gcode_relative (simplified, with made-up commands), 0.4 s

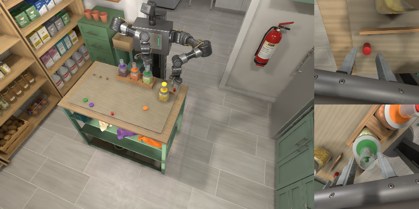R 433 43 216, 0 0 -100, -71 -71 0, 46. L 472 308 71, 0 0 -100, -40 -92 0, 42. Base. Camera 1609 432 1341, -58 -15 -80, -24 97 -1

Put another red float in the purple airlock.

T1 G91 G1 X29.6 Y-15.2 Z34.7 A-2.4 B-2.3 C5.2 S41.7
